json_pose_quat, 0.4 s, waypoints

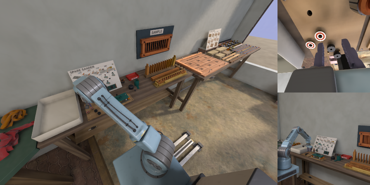R 649 225 52, 0 0 -100, 1 -100 0, 39. Base. Camera 10 141 686, 61 -38 -70, -53 -85 0
{"arm": {"position": [0.649, 0.225, 0.052], "rotation": [0.001, -1.000, -0.006, -0.001], "gripper": 0.039}, "base": [0.000, 0.000, 0.000]}

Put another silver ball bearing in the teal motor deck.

{"arm": {"position": [0.654, 0.251, 0.034], "rotation": [0.002, -1.000, -0.003, -0.003]}}
